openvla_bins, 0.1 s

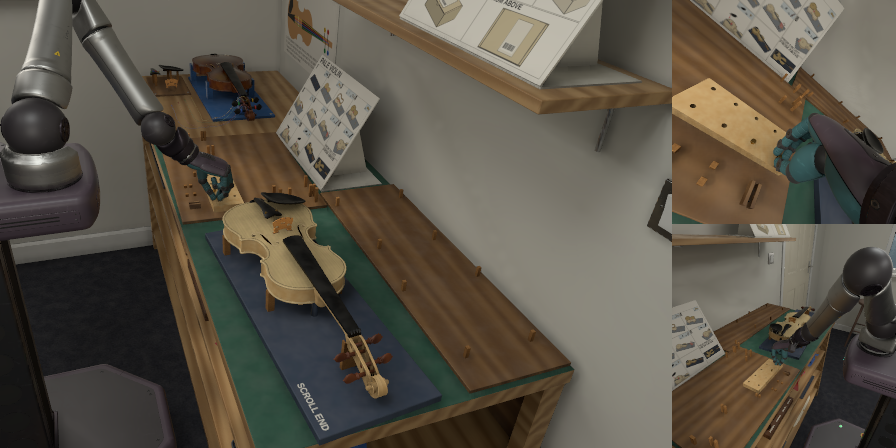R -303 -75 1489, 1 84 54, 94 -20 29, 0, tips 15 37 124, 23 52 125, 6 52 125, -10 41 60, -22 40 55. Base. Camera 775, 8 -85 -52

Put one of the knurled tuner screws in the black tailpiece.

130 123 123 128 123 125 0 128 128 128 128 128 128 128 128 128 128 128 128 128 128 128 128 128 128
